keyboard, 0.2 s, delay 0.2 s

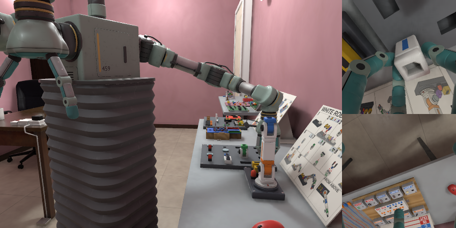R -232 64 428, 0 100 0, 90 0 44, 142, tips 0 -82 147, 71 41 147, -71 41 147. L 387 350 916, 0 100 0, 16 0 99, 25, tips 0 41 147, 9 -5 147, -8 -5 147. Base. Camera 413, 0 18 98, 100 2 0

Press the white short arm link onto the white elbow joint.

L> a4 r38 s10 x9 thumb 0 -4 -1 index -4 3 -4 middle 4 3 -4
